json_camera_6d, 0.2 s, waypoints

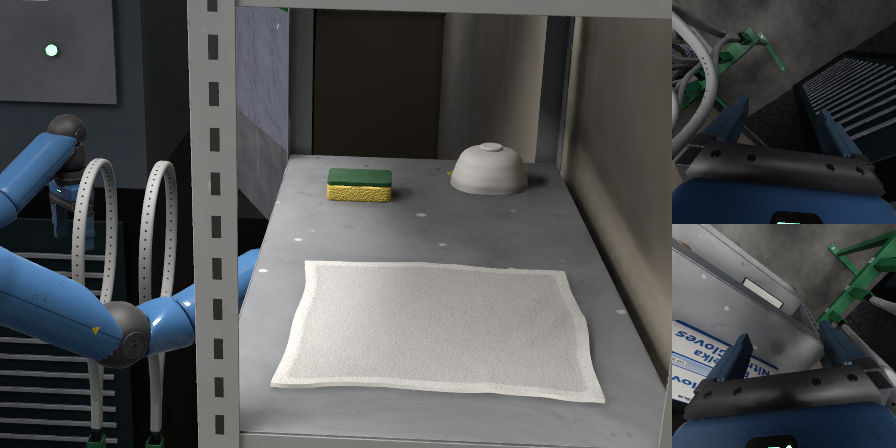R -88 260 1832, -2 94 34, -67 -27 69, 94. L -541 28 2225, -2 94 34, -67 -27 69, 94. Camera 1885, 2 -94 -34
{"right": {"position": [-0.088, 0.260, 1.832], "rotation": [-0.742, 0.214, -0.635, -0.670, -0.267, 0.693], "gripper": 0.094}, "left": {"position": [-0.541, 0.028, 2.225], "rotation": [-0.741, 0.214, -0.636, -0.671, -0.267, 0.692], "gripper": 0.094}}

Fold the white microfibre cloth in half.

{"right": {"position": [-0.088, 0.261, 1.832], "rotation": [-0.742, 0.214, -0.635, -0.670, -0.267, 0.693], "gripper": 0.094}, "left": {"position": [-0.540, 0.017, 2.221], "rotation": [-0.741, 0.214, -0.636, -0.671, -0.267, 0.692], "gripper": 0.094}}
